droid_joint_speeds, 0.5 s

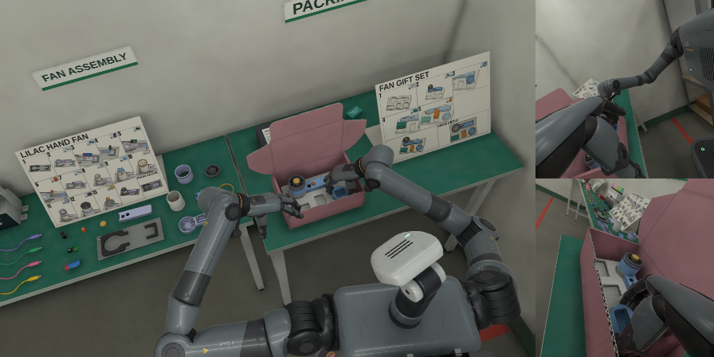R joints 47 30 -39 105 62 -76 4, 557 38 799, -8 7 -99, 49 87 2, 49, tips 17 11 124, 26 76 125, 6 77 125, -14 43 56. L joints -22 85 52 129 142 -76 -26, 362 245 979, -9 -28 -96, -38 90 -23, 96, tips 17 13 122, 29 -106 123, 6 -107 125, -18 -107 121. Torso joints 471. Base. Camera -209 221 2004, 58 4 -81, -8 -99 -10

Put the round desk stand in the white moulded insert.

[0.00, 0.00, 0.00, 0.00, 0.00, 0.00, 0.00, 0.38, -0.002, -0.029, 0.000, 0.000, 0.020, 0.000, 0.000, 0.022, 0.002, 0.000, 0.000, 0.002, 0.00, 0.00, 0.00, 0.00, 0.00, 0.00, 0.00, 0.00, 0.000, 0.000, 0.000, 0.000, 0.000, 0.000, 0.000, 0.000, 0.000, 0.000, 0.000, 0.000, 0.000, 0.000, 0.000, 0.000]
